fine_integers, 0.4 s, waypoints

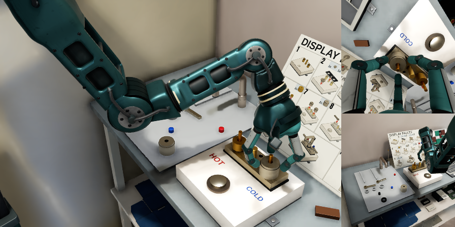R 429 -280 108, 0 0 -100, -5 100 0, 51, tips 0 -34 152, 29 17 152, -30 17 152. Base. Camera -131 -602 693, 52 61 -59, 74 -67 -4
42857,-27981,10782,-815,31374,-8,5136,0,-3390,15208,2935,1694,15221,-2958,1708,15244,0,0,0

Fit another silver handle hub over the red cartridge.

42377,-22305,14825,-1159,31336,-37,5478,0,-3549,15207,3098,1773,15219,-3125,1789,15243,4,0,3
